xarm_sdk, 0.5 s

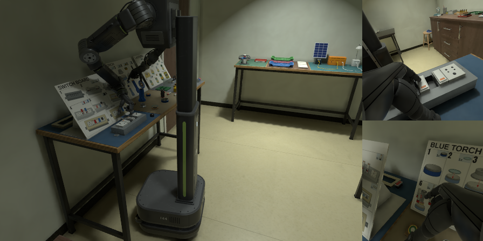R 298 -196 170, 1 59 -81, 100 -5 -3, 61, tips 13 -11 103, 13 89 104, 5 37 62, -8 33 56, -18 33 50. L 226 146 62, 8 48 -88, 98 -18 -1, 50, tips 13 3 104, 9 -82 106, 6 -37 62, -8 -34 55, -18 -33 50. Base. Camera -351 1301 567, 19 -90 -40, -98 -21 -1
right.set_servo_cartesian([298.3, -196.4, 170.3, -178.1, -36.3, 85.9])
right.set_gripper_position(642)
right.move_thumb(12.7, -10.6, 103.2)
right.move_index(12.6, 88.9, 103.8)
right.move_middle(5.0, 36.9, 62.3)
right.move_ring(-8.5, 33.5, 55.8)
right.move_little(-17.9, 32.9, 50.2)
left.set_servo_cartesian([225.7, 146.5, 61.5, -179.0, -28.9, 79.0])
left.set_gripper_position(524)
left.move_thumb(12.5, 3.0, 104.4)
left.move_index(9.0, -81.7, 105.5)
left.move_middle(5.6, -36.9, 61.8)
left.move_ring(-8.5, -34.0, 55.5)
left.move_little(-18.5, -33.3, 49.7)
base.move(0.0, 0.0, 0.0)

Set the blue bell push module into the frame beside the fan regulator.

right.set_servo_cartesian([297.6, -197.2, 170.4, -178.2, -36.3, 85.9])
right.set_gripper_position(641)
right.move_thumb(12.5, -10.3, 103.3)
right.move_index(13.0, 89.0, 104.2)
right.move_middle(5.0, 36.9, 62.2)
right.move_ring(-8.6, 33.5, 55.4)
right.move_little(-17.7, 32.9, 50.1)
left.set_servo_cartesian([225.3, 140.6, 80.5, -186.1, -21.2, 93.7])
left.set_gripper_position(527)
left.move_thumb(12.8, 2.6, 104.4)
left.move_index(11.5, -81.7, 105.4)
left.move_middle(5.6, -36.9, 61.1)
left.move_ring(-8.5, -34.0, 55.6)
left.move_little(-17.9, -33.3, 49.5)
